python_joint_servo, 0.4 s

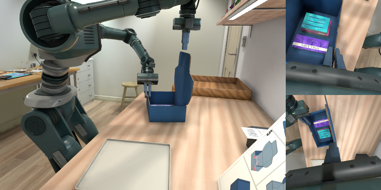R joints 103 3 -84 57 97 -102 -36, 538 1 314, 0 0 -100, 100 2 0, 0. L joints 86 49 -117 113 105 -28 -43, 383 72 67, 0 -66 -75, -100 -1 0, 8. Torso joints 411. Base. Camera 333 -884 345, 3 96 -28, 100 -2 2
right.servo_j([1.791, 0.057, -1.468, 0.987, 1.697, -1.786, -0.636])
right.gripper.move(0.000)
left.servo_j([1.501, 0.850, -2.044, 1.975, 1.825, -0.488, -0.749])
left.gripper.move(0.008)
torso.move(0.411)
base.move(0.000, 0.000, 0.000)

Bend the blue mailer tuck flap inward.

right.servo_j([1.761, 0.066, -1.476, 1.022, 1.676, -1.762, -0.633])
left.servo_j([1.494, 0.836, -2.052, 1.965, 1.804, -0.479, -0.737])
left.gripper.move(0.000)
